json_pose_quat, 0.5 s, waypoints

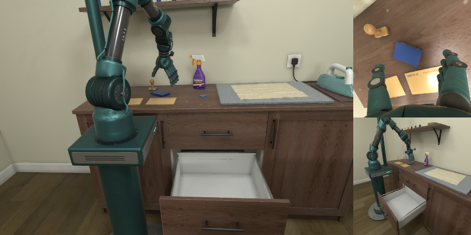R 147 527 916, -12 32 -94, 92 -33 -23, 126, tips 0 -76 145, 35 74 147, 12 74 147, -12 74 147, -35 74 147. Camera 370 -779 1209, -11 91 -39, 99 10 -6
{"arm": {"position": [0.147, 0.527, 0.916], "rotation": [0.169, -0.814, -0.554, -0.040], "gripper": 0.126, "thumb": [0.000, -0.076, 0.145], "index": [0.035, 0.074, 0.147], "middle": [0.012, 0.074, 0.147], "ring": [-0.012, 0.074, 0.147], "little": [-0.035, 0.074, 0.147]}}

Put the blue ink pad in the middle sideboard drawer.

{"arm": {"position": [0.104, 0.555, 0.854], "rotation": [0.006, -0.902, -0.432, 0.003]}}
